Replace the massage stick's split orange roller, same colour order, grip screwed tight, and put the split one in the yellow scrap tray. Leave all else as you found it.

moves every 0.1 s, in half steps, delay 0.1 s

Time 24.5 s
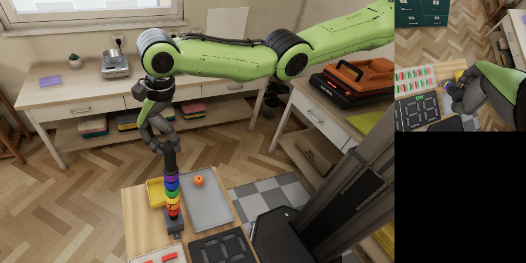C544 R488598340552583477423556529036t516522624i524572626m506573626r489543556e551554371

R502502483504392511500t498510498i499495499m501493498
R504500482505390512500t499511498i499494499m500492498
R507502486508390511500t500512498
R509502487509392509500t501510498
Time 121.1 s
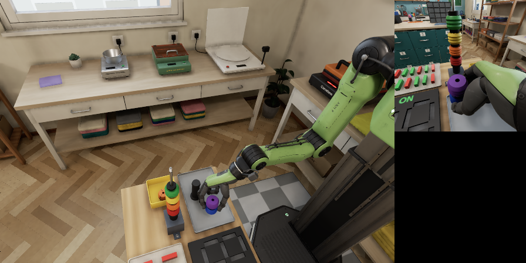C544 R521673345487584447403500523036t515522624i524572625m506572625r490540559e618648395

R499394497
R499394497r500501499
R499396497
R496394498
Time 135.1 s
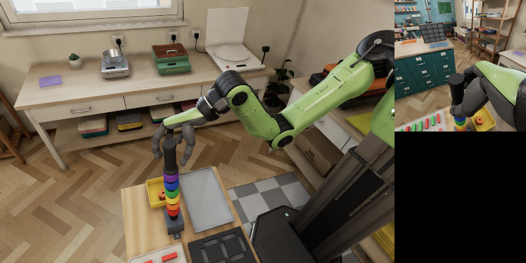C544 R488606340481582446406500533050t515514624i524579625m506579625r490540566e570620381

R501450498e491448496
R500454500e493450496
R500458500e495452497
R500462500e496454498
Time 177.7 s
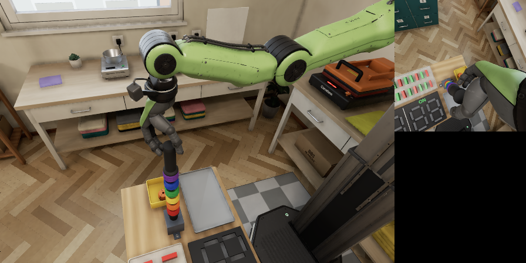C544 R488599339545582464434557548054t514512624i524581625m506582625r490540564e551558372

R500502500
hold
R500502500
R500502500
Rt500498500i500503500m500503500
R505496507499502506500t500489500i500511500m500511500
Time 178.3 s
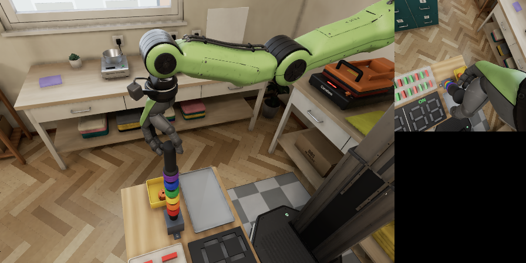C544 R488599340545582464434557548052t515513624i523580625m506580625r490540566e551558372

R513488520497502514500t500485500i500515500m500515500
R520484528496502522500
R526480529494502526500
R533478528493502532500
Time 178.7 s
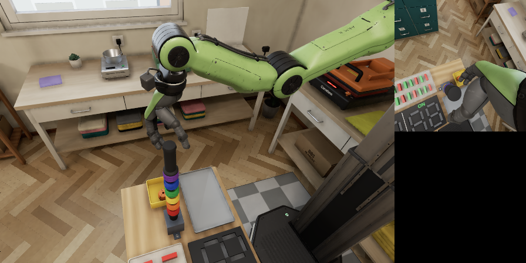C544 R490596343536585462429551548080t514499624i523594625m506594625r490540566e555570375

R539474528493500537500
R548472526491498540500
R557470524490496547500
R567468527489494548500
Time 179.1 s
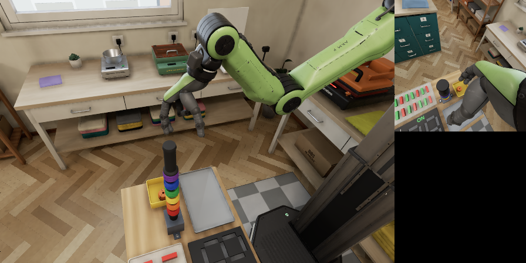C544 R498590350508589456416530545083t514497624i523595625m506596625r490540566e568593384

R574462530491494549500
R571462528492494543500
R556470523496496531500
R535482515497498519500
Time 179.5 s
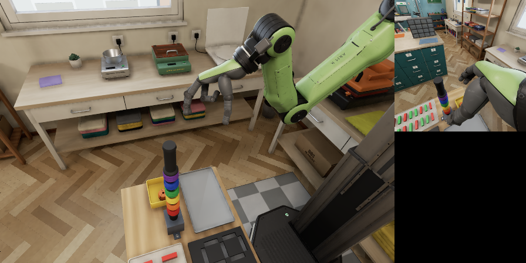C544 R511583356483585451409505541083t514497624i523595625m506596625r490540566e578604391

R513494504
hold
hold
hold
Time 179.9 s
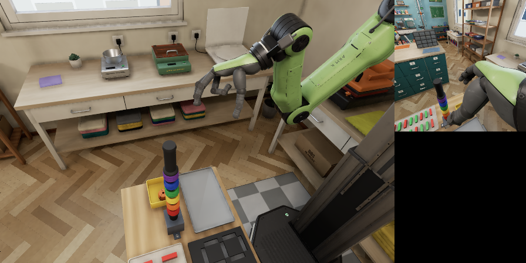C544 R515580358476583450408498540083t514497624i523595625m506596625r490540566e581606393

hold
hold
hold
hold
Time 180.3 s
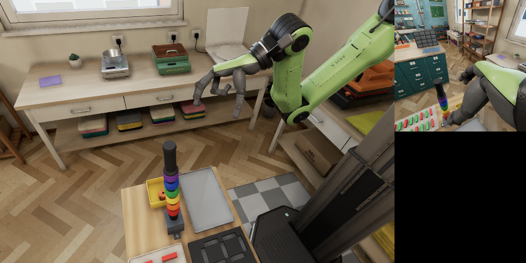C544 R515580358476583450408498540083t514497624i523595625m506596625r490540566e581606393

hold
hold
hold
hold
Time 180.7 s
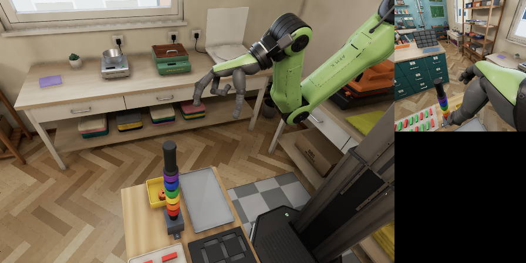C544 R515580358476583450408498540083t514497624i523595625m506596625r490540566e581606393

hold
hold
hold
hold
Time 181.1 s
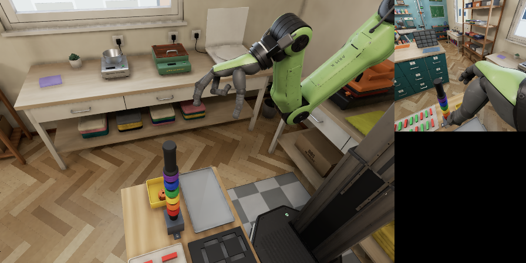C544 R515580358476583450408498540083t514497624i523595625m506596625r490540566e581606393

done
